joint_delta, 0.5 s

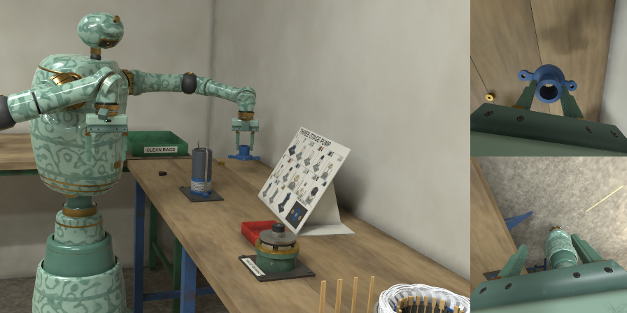R joints 138 101 -114 131 146 -136 144, 294 -430 1067, 0 -1 -100, -86 -50 0, 86. L joints 98 49 -99 74 -118 99 -86, 564 368 973, 1 2 -100, 99 16 1, 46. Torso joints 340. Base. Camera 926 -1899 1412, -17 96 -20, 98 18 5

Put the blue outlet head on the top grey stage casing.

R500501500501500499500500 L573444498645509561438490 B500500500
